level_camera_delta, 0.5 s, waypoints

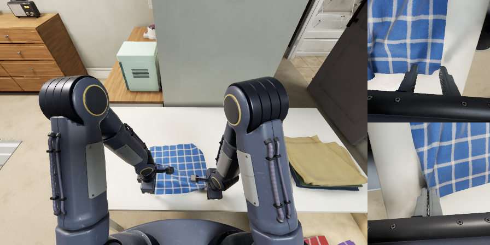R 104 746 273, -13 97 20, 0 -20 98, 2. L -137 746 278, 0 100 0, -1 0 -100, 38. Base. Head 0 49. Camera 1577, 0 75 66, 100 0 0

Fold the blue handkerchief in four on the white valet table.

R500499500500500500498 L501508499501500501500 B500500500 E498500
